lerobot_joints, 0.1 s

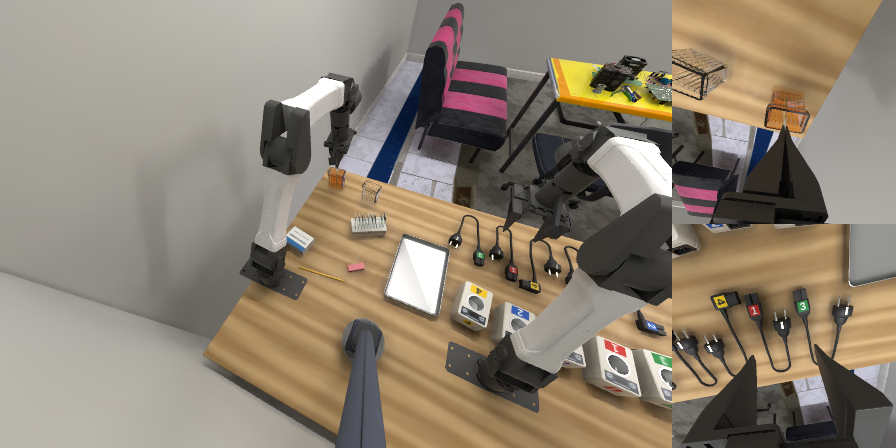R joints 0 26 71 84 88 0, 399 -296 127, -2 4 -100, 1 100 4, 75. L joints 4 35 61 77 91 9, 468 271 108, 13 1 -99, -10 99 0, 0. Camera -94 29 634, 52 23 -82, 40 -92 0
{"right_j1.pos": -0.5, "right_j2.pos": 26.2, "right_j3.pos": 71.0, "right_j4.pos": 83.8, "right_j5.pos": 87.8, "right_j6.pos": -0.1, "right_grip.pos": 100, "left_j1.pos": 3.6, "left_j2.pos": 34.7, "left_j3.pos": 61.2, "left_j4.pos": 76.6, "left_j5.pos": 91.2, "left_j6.pos": 9.4, "left_grip.pos": 0}

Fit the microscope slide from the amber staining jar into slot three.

{"right_j1.pos": -0.5, "right_j2.pos": 26.2, "right_j3.pos": 71.0, "right_j4.pos": 83.8, "right_j5.pos": 87.8, "right_j6.pos": -0.1, "right_grip.pos": 100, "left_j1.pos": 3.7, "left_j2.pos": 35.7, "left_j3.pos": 54.7, "left_j4.pos": 82.1, "left_j5.pos": 91.2, "left_j6.pos": 9.4, "left_grip.pos": 0}
